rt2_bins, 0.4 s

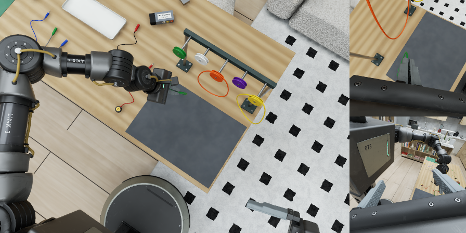R 341 -182 583, -27 92 -29, 86 36 36, 110. L 603 158 215, 35 -43 -83, -92 -33 -21, 3. Camera 367 4 1166, 16 11 -98, 54 -84 0

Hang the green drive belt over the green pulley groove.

0 128 128 128 128 128 128 0 145 149 197 141 114 80 248
